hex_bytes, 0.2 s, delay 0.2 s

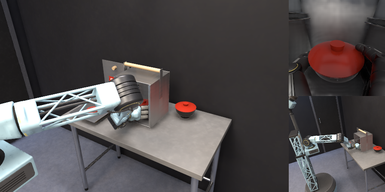R -24 756 1293, 53 18 83, 84 -2 -54, 128, tips 0 -77 176, 30 59 178, 0 74 177, -30 64 178. Base. Camera 1561, -1 46 89, 100 2 0

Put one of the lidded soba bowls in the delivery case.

7FC8017D080080080004E8007C28068008CA7F080083A808800867802800800800
